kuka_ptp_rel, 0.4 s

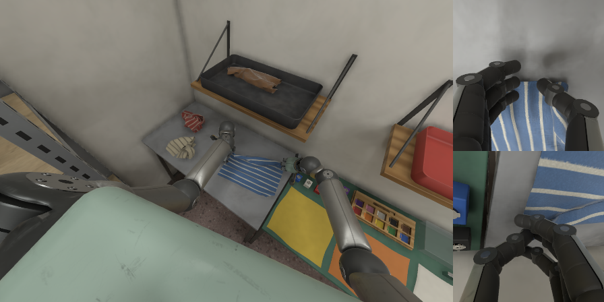R joints 25 10 -25 66 -32 -48 -45, 665 -96 40, 45 24 -86, -22 96 16, 0, tips 0 -3 143, 23 -7 142, 0 9 149, -23 -9 142. L joints 24 -1 -5 65 24 -88 148, 596 232 34, 1 3 -100, 97 -23 0, 21, tips 0 20 144, 23 -19 146, 0 -19 146, -23 -19 146. Torso joints 838. Base. Head 23 54. Camera 122 28 814, 53 22 -82, 39 -92 0

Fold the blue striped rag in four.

R: GRIP(0.2)
L: PTP_REL {A1 -1.11, A2 0.03, A3 -0.66, A4 1.50, A5 -1.14, A6 -0.39, A7 -1.94}
L: GRIP(24.4)
L: SET_ring({ring_x 0.0, ring_y -0.5, ring_z -1.1})
